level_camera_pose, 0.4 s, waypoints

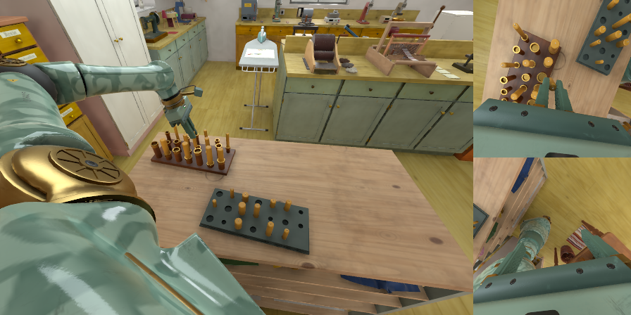R 444 244 -117, -1 100 1, 70 1 -71, 110. L -159 412 549, 30 95 -2, -7 0 -100, 12. Base. Camera 612, 0 70 72, 100 0 0
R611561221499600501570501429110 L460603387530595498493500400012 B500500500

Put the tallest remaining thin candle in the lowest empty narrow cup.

L454601400528595513538501407000
